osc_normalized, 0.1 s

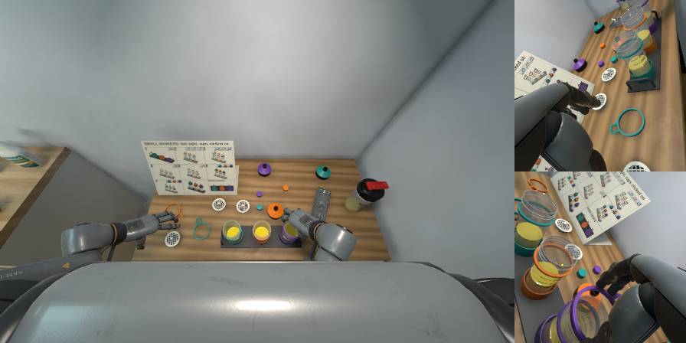R 281 -138 986, 3 -2 -100, 81 59 1, 72, tips 17 5 123, 28 93 125, 6 95 124, -14 43 56. L 256 361 985, 0 1 -100, -64 77 1, 96, tips 17 20 118, 30 -112 121, 6 -115 120, -19 -114 117. Base. Head 0 58. Camera 119 0 1650, 53 0 -85, 0 -100 0

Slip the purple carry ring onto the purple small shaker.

[0.000, 0.000, -0.011, 0.000, 0.000, 0.000, -0.19, 0.000, 0.000, 0.000, 0.000, 0.000, 0.000, 0.000, 0.000, 0.000, 0.000, 0.000, 0.000, 0.000, 0.000, 0.000, 0.000, 0.000, 0.000, -1.00, 0.000, 0.000, 0.000, 0.000, 0.000, 0.000, 0.000, 0.000, 0.000, 0.000, 0.000, 0.000, 0.000, 0.000, 0.000, 0.000, 0.000]
